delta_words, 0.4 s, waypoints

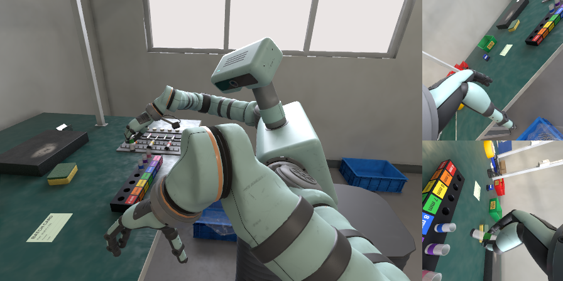R -275 355 720, -50 84 23, -62 -16 -76, 5, tips 14 26 104, 14 51 105, 6 37 53. L -87 301 235, 0 100 0, 98 0 -20, 81, tips 13 10 103, 18 -89 104, 3 -90 105. Base. Camera 494, 1 44 90, 100 -1 0

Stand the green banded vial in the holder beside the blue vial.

R right 28 down 40 near 56 tipaway 17 ccw 11 tipleft 10 close 5t501514495i502485494m500500500 B500500500
